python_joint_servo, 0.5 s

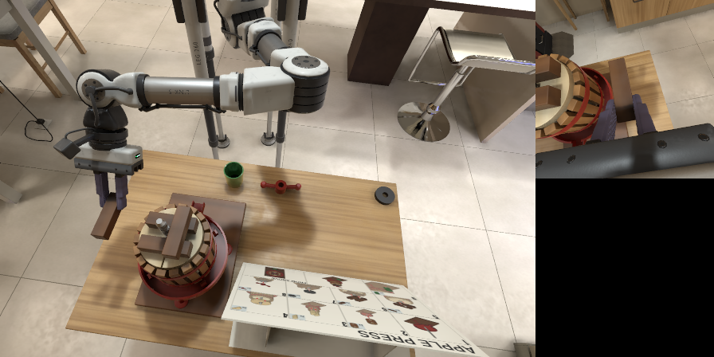R joints -21 103 84 116 114 85 -84, 714 -303 963, 61 -15 -78, -24 -97 1, 25. Torso joints 561. Base. Camera 995 -36 1504, -49 9 -86, 11 99 4
arm.servo_j([-0.367, 1.800, 1.457, 2.023, 1.992, 1.478, -1.465])
arm.gripper.move(0.025)
torso.move(0.561)
base.move(0.000, 0.000, 0.000)

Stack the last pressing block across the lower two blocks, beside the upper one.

arm.servo_j([-0.570, 1.840, 1.306, 1.982, 1.861, 1.455, -1.221])
arm.gripper.move(0.000)
